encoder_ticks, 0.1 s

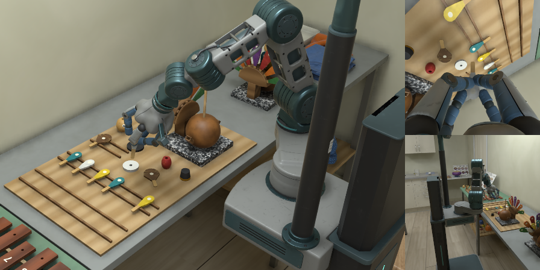R joints 54 -120 16 112 31 32 34, 461 178 168, 49 4 -87, 85 18 49, 19, tips 0 -7 155, 14 0 158, 0 31 157, -28 0 156. Torso joints 587. Base. Camera -515 1151 1114, 51 -66 -56, -76 -64 6
2657,687,2235,3327,2396,2410,2435,19,0,-7,155,14,0,158,0,31,157,-28,0,156,587,0,0,2048

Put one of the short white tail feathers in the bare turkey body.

2595,680,2228,3366,2527,2417,2302,15,0,-6,155,10,0,156,0,28,156,-26,0,156,587,0,0,2048
